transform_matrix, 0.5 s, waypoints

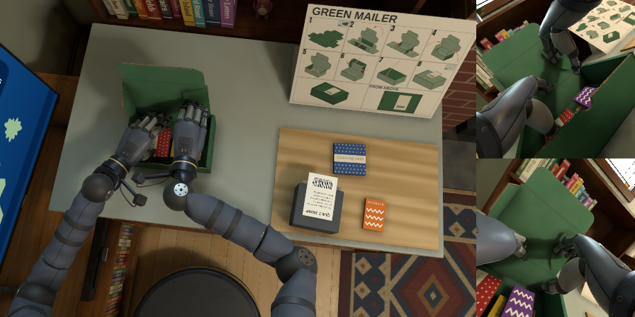R 660 39 280, 63 1 -78, 78 1 63, 68, tips 15 5 125, 21 89 125, 4 88 125, -13 89 121, -27 90 109. L 631 126 220, 53 -27 -80, -72 35 -60, 95, tips 16 4 123, 21 -106 124, 4 -106 125, -13 -107 122, -28 -103 103. Base. Camera 351 -127 1214, 24 3 -97, 11 -99 0
right matrix: -0.013 0.776 0.630 0.660 1.000 0.011 0.008 0.039 -0.001 0.630 -0.776 0.280; gripper: 0.068; thumb: 0.015 0.005 0.125; index: 0.021 0.089 0.125; middle: 0.004 0.088 0.125; ring: -0.013 0.089 0.121; little: -0.027 0.090 0.109
left matrix: -0.443 -0.720 0.535 0.631 -0.897 0.354 -0.265 0.126 0.002 -0.597 -0.802 0.220; gripper: 0.095; thumb: 0.016 0.004 0.123; index: 0.021 -0.106 0.124; middle: 0.004 -0.106 0.125; ring: -0.013 -0.107 0.122; little: -0.028 -0.103 0.103
base: 0.000 0.000 0.000

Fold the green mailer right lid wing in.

right matrix: -0.052 0.796 0.603 0.651 0.998 0.031 0.046 0.034 0.018 0.605 -0.796 0.280; index: 0.022 0.089 0.125; ring: -0.013 0.090 0.121; little: -0.028 0.090 0.108
left matrix: -0.442 -0.719 0.536 0.631 -0.897 0.353 -0.267 0.126 0.003 -0.599 -0.801 0.214; gripper: 0.096; thumb: 0.016 0.008 0.123; index: 0.021 -0.105 0.124; little: -0.028 -0.104 0.102
base: 0.001 0.000 -0.001
